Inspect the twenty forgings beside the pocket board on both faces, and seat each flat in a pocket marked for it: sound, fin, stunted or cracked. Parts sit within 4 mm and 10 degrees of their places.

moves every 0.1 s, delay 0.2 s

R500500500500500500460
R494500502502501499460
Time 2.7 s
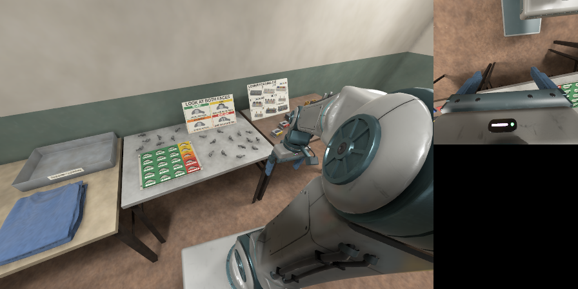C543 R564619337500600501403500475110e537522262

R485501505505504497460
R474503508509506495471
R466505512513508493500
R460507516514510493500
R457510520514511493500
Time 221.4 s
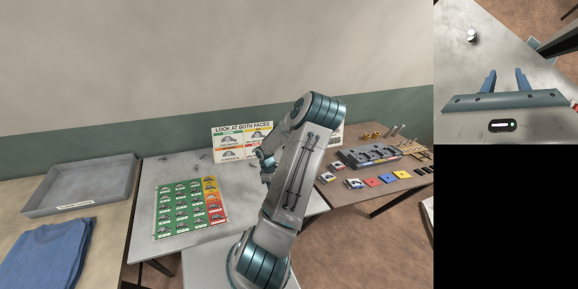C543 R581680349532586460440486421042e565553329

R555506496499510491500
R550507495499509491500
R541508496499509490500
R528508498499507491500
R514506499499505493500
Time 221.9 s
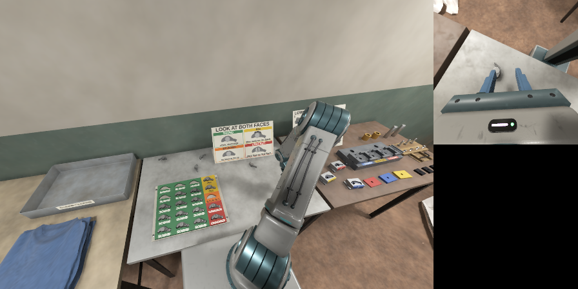C543 R609683347538579452425496434042e572561332

R505503499500503496500
R501501500
hold
hold
R498507503496499497500
R498513505493498495500
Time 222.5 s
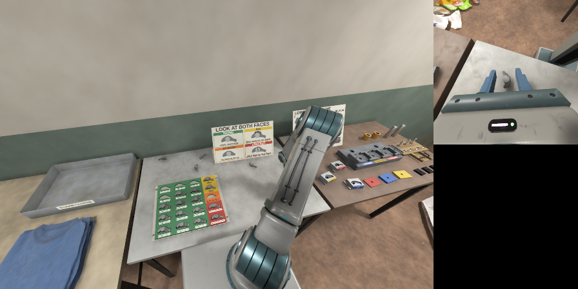C543 R613685346540577450422500438042e573565334

R498517505492498494500e496527521
R500516502492499493500
R500514500494500494500
R499510500495500496500
R500504499
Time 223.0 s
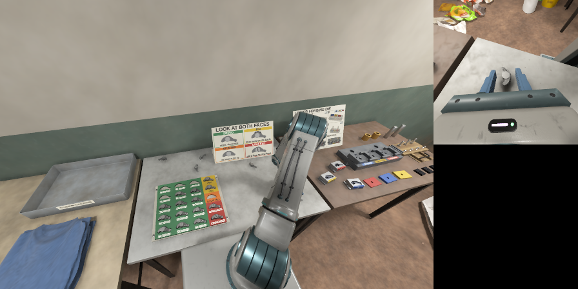C543 R612693348548565442423500436042e570578344

R500501499499499499500
hold
hold
hold
R500500500501500500476
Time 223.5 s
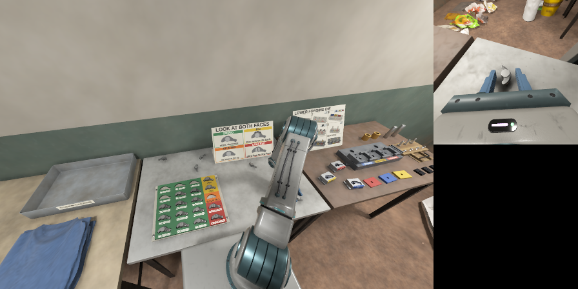C543 R612694348551562440423500436042e569580346

hold
hold
hold
R500499500
R500492500
R500485500501501500500
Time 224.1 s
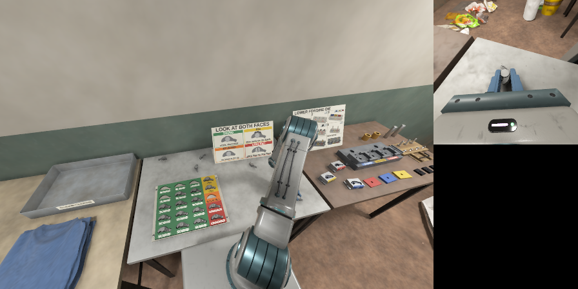C543 R612694348551562440423501436020e569579346

R498485501506501499500
R495488502512501498500
R490492503516502497500
R486495504518502497500
R482496505518502498500
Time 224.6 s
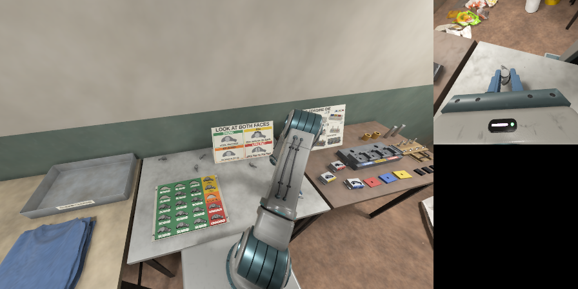C543 R610688349551570450422513439020e566569341

R479496506518502498500
R476497506519501498500e482479491
R473497507519501499500
R471496508518502500500
R470496509518503500500
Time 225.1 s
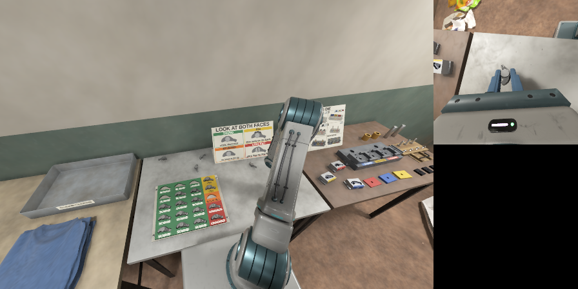C543 R598686352553581476422536449020e556557336

R469496510518504501500
R468496511518504502500
R469496512518504503500
R469497513518505504500
R469497514518506505500e490492493
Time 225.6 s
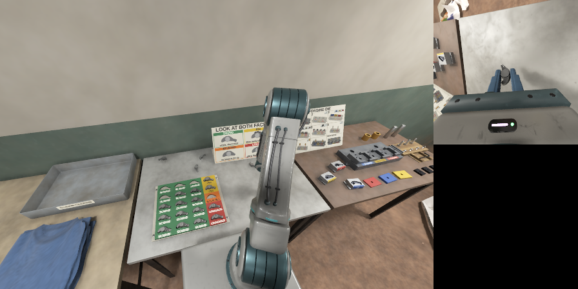C543 R581684358550587501418548469020e542549333

R469497516517505506500
R469497517517505506500
R469498518517506506500
R470499519517506507500
R471499520517506507500
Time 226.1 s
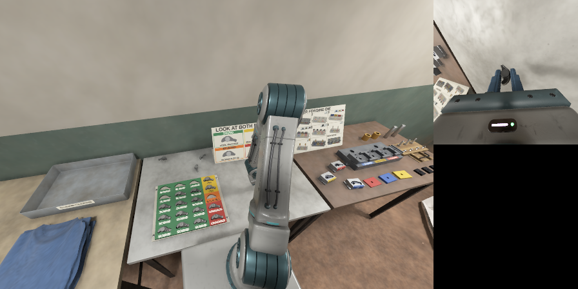C543 R564683367542587525411545493020e540546330

R470500521517506507500
R470501521517506507500
R472502521517506507500
R473502520517505507500
R474503519517505507500
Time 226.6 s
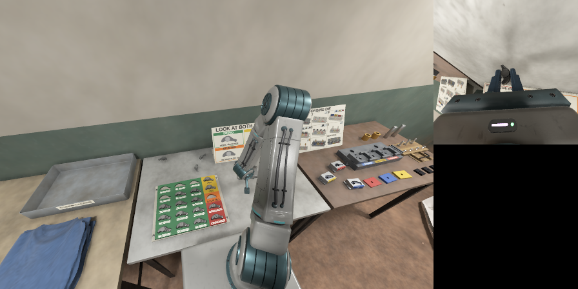C543 R548683378535580548407532516020e545551334

R475504518517505507500
R478506517517504507500e501526521
R481507515517503507500e502529521
R485508511517503508500e515537520
R490510507516503507500e528544519
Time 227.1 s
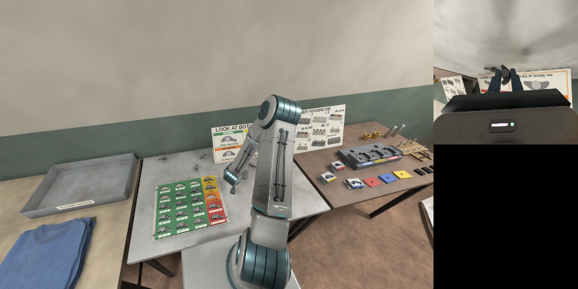C543 R535686387530566569405512530020e546564345

R494511501510502505500e527540514
R496512494e514527509
R496510488499500501500
R494508484495499502500
R494507484489499504500
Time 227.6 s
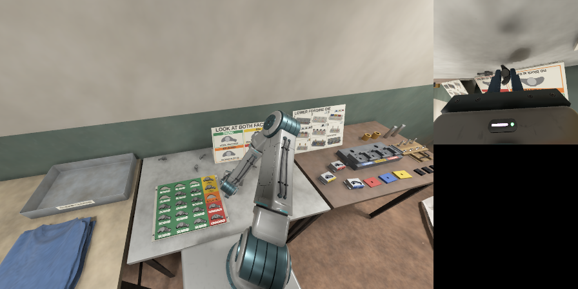C543 R532691386528558577406500535020e556580351

R495508485484500505500
R497507489482500506500
R498504493482500506500
R499502496482500506500
R499502497482500507500
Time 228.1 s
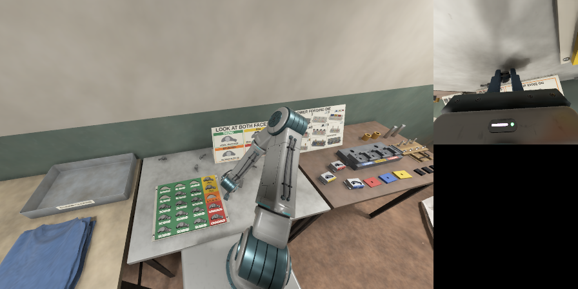C543 R529695380521578558406500534020e558571346

R499501498484500506500
R500500499487500505500
R499500500492500503500
hold
hold
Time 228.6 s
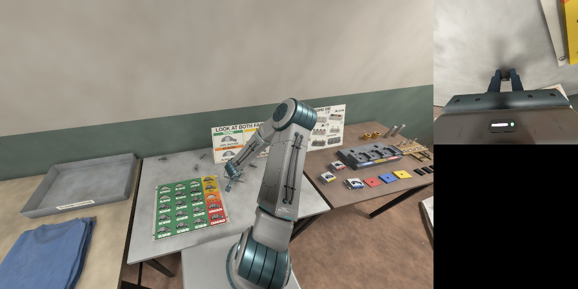C543 R529695379513592536406500534020e557562341

R501501500495500502522
R501501501489500504500
R501501503487501504500
R500500504487501504500
R500499503487500505500
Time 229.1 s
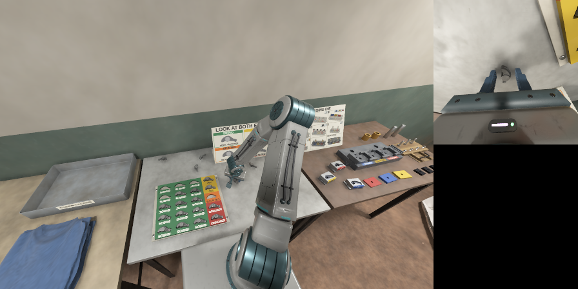C543 R529695379509597524406501534042e552559340

R500500501487500505500
R500500500488500505500
R499500500490500504500
hold
R500500499
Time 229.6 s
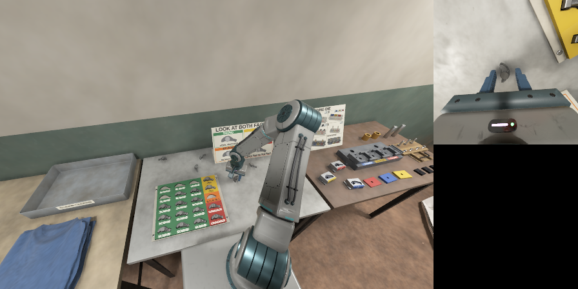C543 R529695380501600502406500535042e563566340

hold
hold
R500500500500500500460
R500500500500500500460
R500500500500500500466
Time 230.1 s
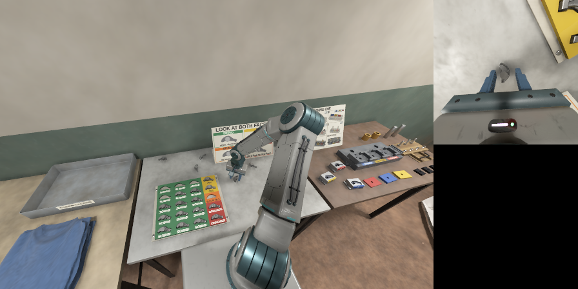C543 R529695380501600501406501535034e563566340

hold
R500499500
R500492500
R499485500500501500500
R496481496500506500500
R491482492500513500500
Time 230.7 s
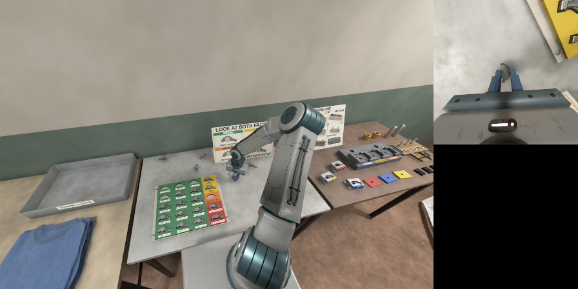C543 R529693380501600501406500535019e563564339

R482485486500517500500
R475489480500519499500
R471493476500519499500e471483496
R469495474500519500500
R470496474500520500500
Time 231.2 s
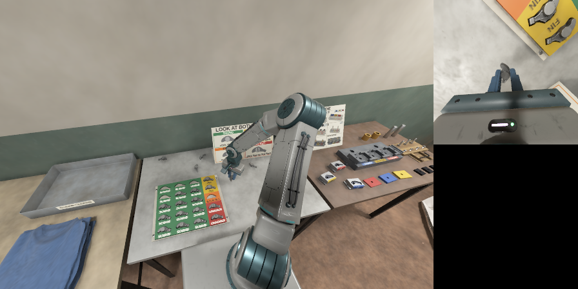C543 R520685373502600501419501559019e552554335

R469496474500520500500
R469498474500519500500
R470500474500519500500e468492496
R472502476500520501500e470495497
R475504479500519501500
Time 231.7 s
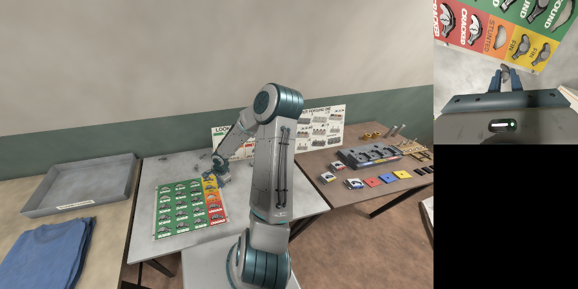C543 R503684359502600501446500584019e533547332

R482507485499516501500
R490510492499512500500
R497511497500507500500
R499510499
hold
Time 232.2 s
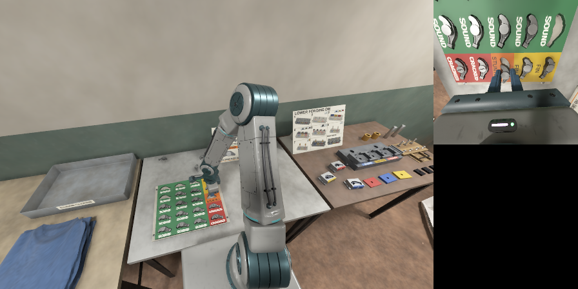C543 R493688350501600500473500596019e521548333

hold
R501500500
hold
R500500500
hold
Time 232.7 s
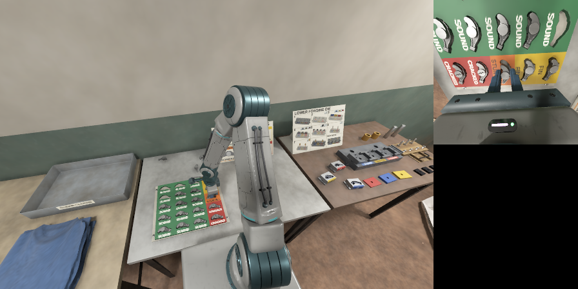C543 R493690350501600500473500596019e519549333

R500500500
R499504500499502503500
R498508500499503505500
R499508501499501505500
R499505500499500503500
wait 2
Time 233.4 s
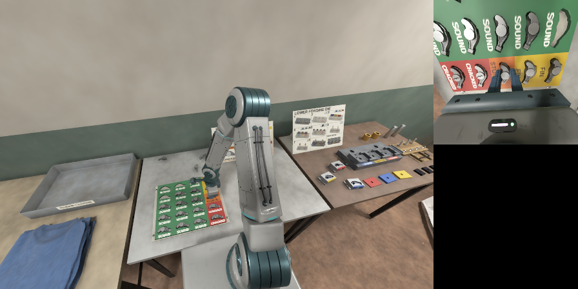C543 R493693350495600499475500597019e522552336

R500500500
hold
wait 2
R500500500500500500523
hold
hold
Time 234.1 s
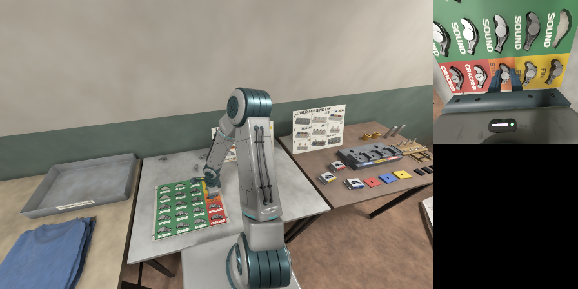C543 R492693350494600499476500597019e522552337

hold
R500496500
R500489500
R499484505500496500500
R497482514501490500500
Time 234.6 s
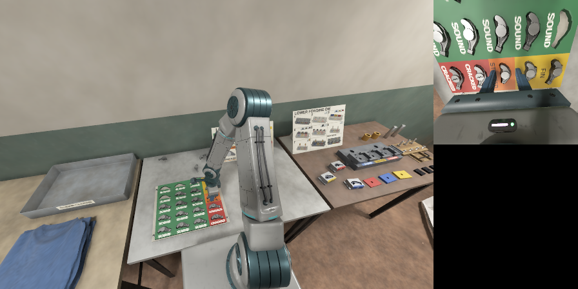C543 R492692350494600499476500597042e524550335

R493485528501485500500e525504504
R490489539501483499500e523514512
R489492546501483499500e518520517
R488494549501484499500e511522519
R487496549501485499500e506525520
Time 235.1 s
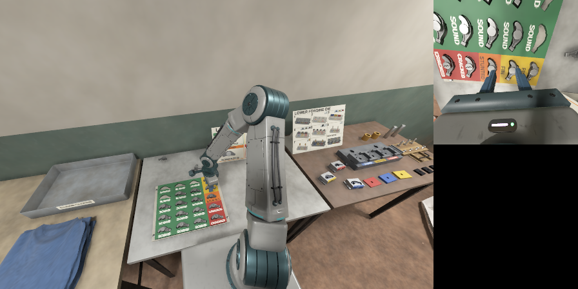C543 R489684364496600499454499589042e535554339

R487498549501485499500
R488499550501485500500
R487499550501484500500
R487501549501484499500e494532519
R487502549502485499500e491535519
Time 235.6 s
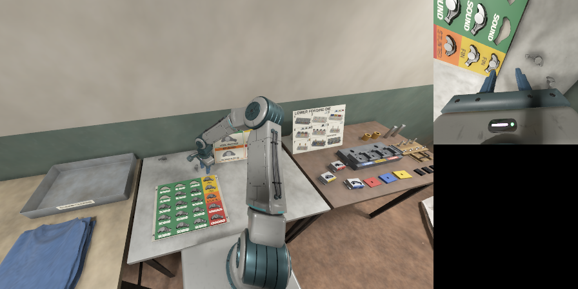C543 R482682391497600499430499572042e536569350

R488504549502485499500
R488505549501483499500
R489508542501484499500
R492510532501486500500
R496509520501489500500
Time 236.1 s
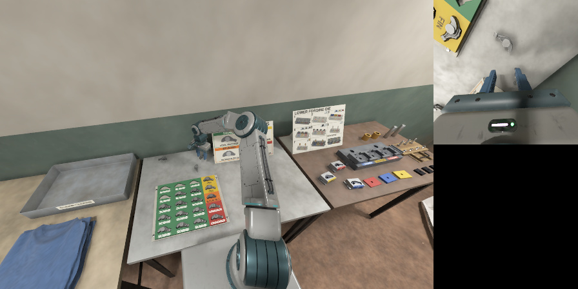C543 R476683417499600499412500548042e528589359

R498507510501492500500
R499505504501495500500
hold
hold
hold
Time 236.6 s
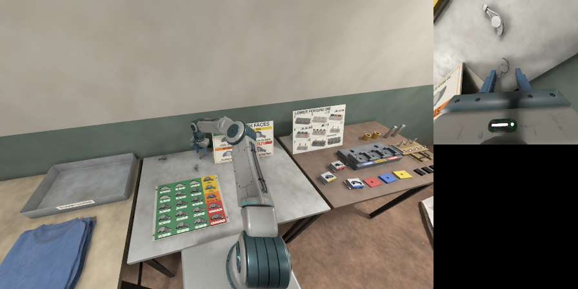C543 R474687425500600500406500533042e524596360

R500504500500506500500
R501510500500511500500
R501514499500510499500
R501514499500506499500e500510502
R500511500500503500500e501508501
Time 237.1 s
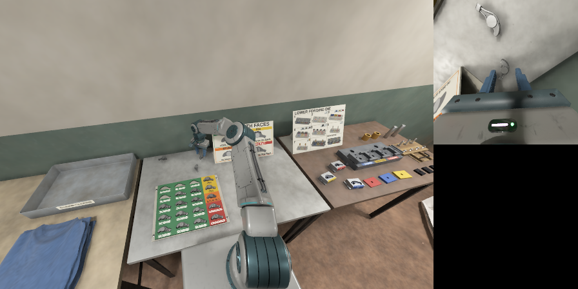C543 R474691425500600500410500543042e523597361

R500508501e500505500
R499504500
hold
hold
hold
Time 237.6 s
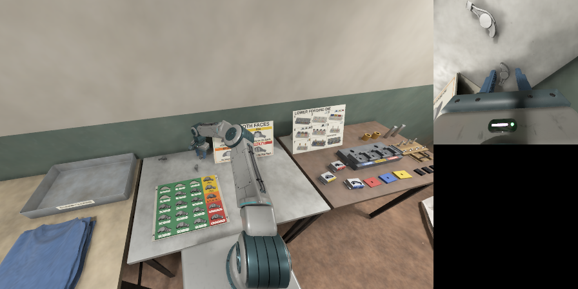C543 R474695425500600500411500546042e523600361

hold
R501500500500500500460
R501500500500500500460
R500500500501500500463
hold
R500495500500500500500
R500487500
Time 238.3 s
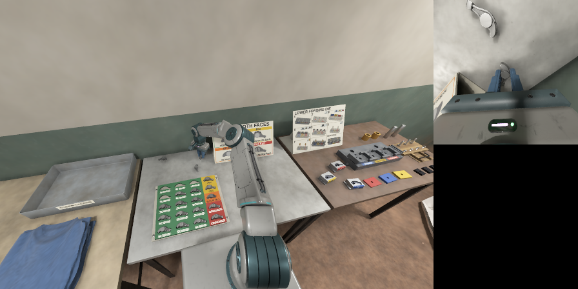C543 R474695425500600501411500546019e523600361

R499476496496501500500
R498466489490501499500
R496460480485502499500
R493459469482503499500e497492498
R492460460481504499500
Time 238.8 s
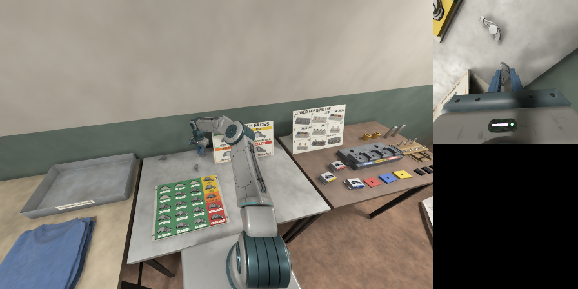C543 R473681420501599488412506547019e522595360

R492461456482504499500
R490462453482503499500
R490464452483503499500
R490465452483503499500e506485495
R490465452483503499500e507487495
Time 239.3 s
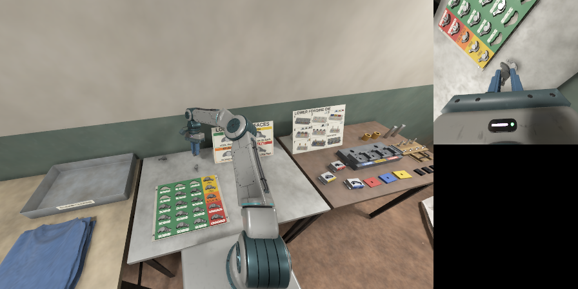C543 R468660397501590457415523548019e524585357

R491465452483502499500e506486495
R491465451483502499500e506485494
R491464451483502498500e505487494
R492464452483501498500e505488494
R493463453482501498500e505489495
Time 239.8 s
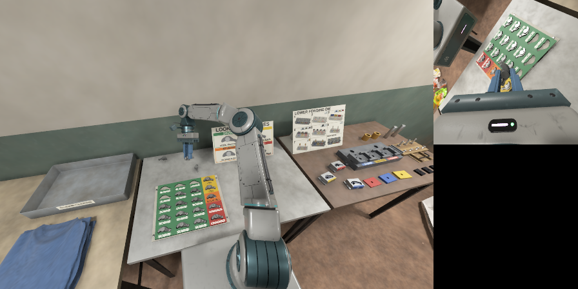C543 R463641371500574432418539542019e527577354

R493462453482501498500e505488494
R494462453482500498500e505488494
R495461454483500497500e505488494
R496460455483500497500e505488493
R497459456482499497500e505488492
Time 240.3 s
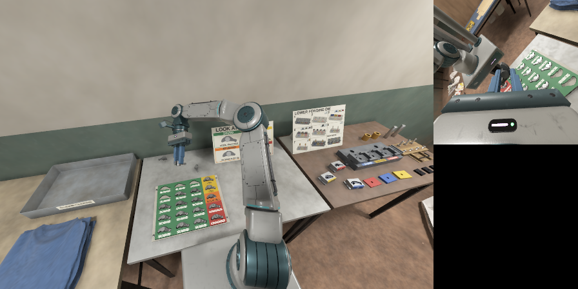C543 R460622345502549413420553528019e530570351

R498458457482499497500e505488492
R499458458482499496500e505488492
R501457458482499496500e505487491
R502456459483498496500e505486490
R502456460483498496500e505486490
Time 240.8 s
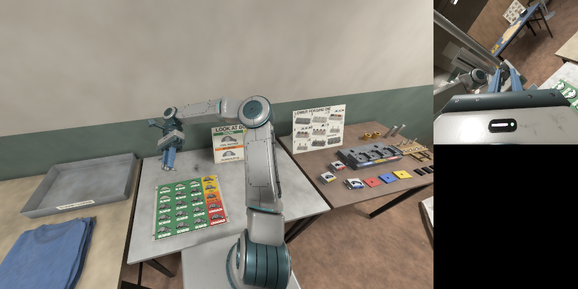C543 R459599322506519402423564508019e532563346

R503456461483498495500e505486489
R503458464485497495500e508493494
R503461467486497496500e511502501
R503467474488498497500e512509506
R503475481491499497500e510509505
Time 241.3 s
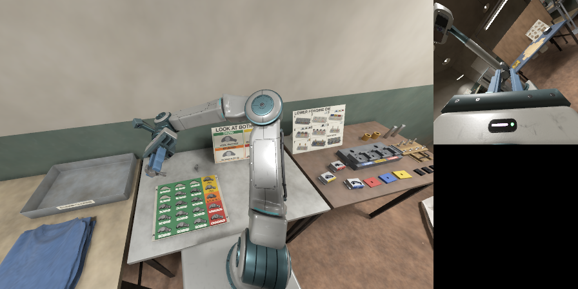C543 R460576302512490401429569485019e536558342

R502484488494499498500
hold
R500499499
hold
hold
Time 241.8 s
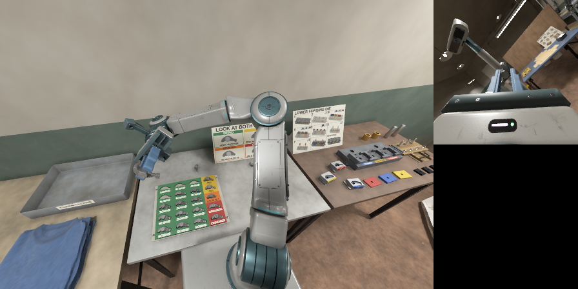C543 R461568296513481403431569477019e539559343

R500510506504501499500
R500522512509502499500
R500533518513503498500
R500540523516503497500e501502502
R500544525518504497500e500502502
R500544525519504497500
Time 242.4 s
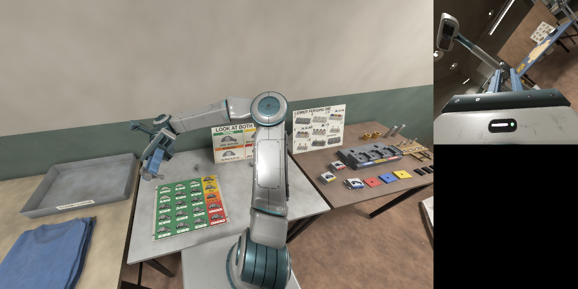C543 R461579302509495401432573490019e539560343

R500543524519504497500
R500543525518505497500e499500500
R500543526518505497500e500501501
R501542526518504497500e498499500
R501542525518504496500e497498499
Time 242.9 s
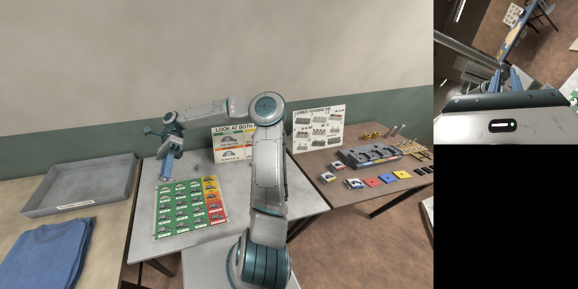C543 R461603316501528404437575521019e539560343

R501542526518505496500e497498498
R501541528518505497500e496498498
R502540529518504497500e496498499
R502540529518504496500e495498499
R503540529518504496500e494498499
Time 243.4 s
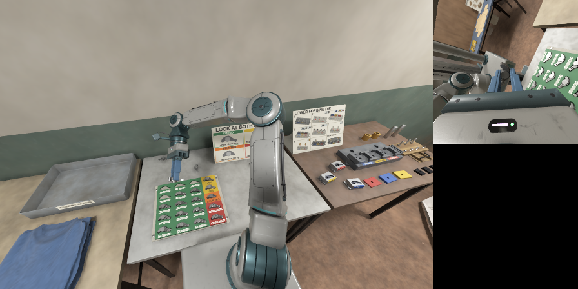C543 R461626330497558418445567550019e536559343

R503539530519504497500e494498499
R503539531519504497500e493498500
R504539531518504496500e491500500
R504539531518504496500e490501501
R504538531518503496500e489501501
